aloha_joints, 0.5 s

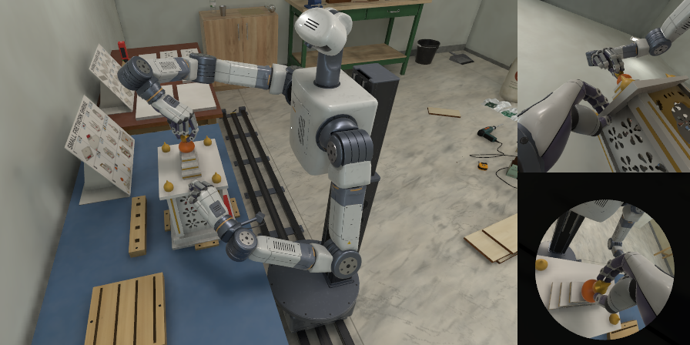R joints 101 14 -78 66 133 -109 -87, 496 -18 351, 0 0 -100, -89 46 0, 20, tips 15 29 124, 24 64 125, 6 63 125, -10 40 62, -21 39 56. L joints 1 18 2 115 117 -49 -75, 488 109 231, 49 -83 -26, -13 23 -97, 7, tips 15 -39 124, 24 -61 125, 5 -61 124, -10 -43 56, -22 -42 51. Torso joints 685. Base. Camera 477 873 895, -18 -76 -63, -97 24 -1
[0.017, 0.311, 0.031, 2.007, 2.049, -0.849, -1.311, 0.07, 0.015, -0.039, 0.124, 0.024, -0.061, 0.125, 0.005, -0.061, 0.124, -0.010, -0.043, 0.056, -0.022, -0.042, 0.051, 1.757, 0.242, -1.370, 1.152, 2.321, -1.900, -1.512, 0.20, 0.015, 0.029, 0.124, 0.024, 0.064, 0.125, 0.006, 0.063, 0.125, -0.010, 0.040, 0.062, -0.021, 0.039, 0.056, 0.685, 0.000, 0.000, 0.000]

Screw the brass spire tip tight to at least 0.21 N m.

[0.015, 0.315, 0.031, 2.011, 2.046, -0.845, -1.305, 0.00, 0.020, -0.073, 0.105, 0.022, -0.047, 0.119, 0.005, -0.048, 0.118, -0.010, -0.043, 0.056, -0.022, -0.042, 0.051, 1.863, 0.558, -1.492, 1.617, 2.159, -1.235, -0.548, 0.05, 0.017, 0.049, 0.118, 0.023, 0.056, 0.122, 0.006, 0.054, 0.121, -0.010, 0.041, 0.058, -0.021, 0.040, 0.053, 0.686, 0.000, 0.000, 0.000]
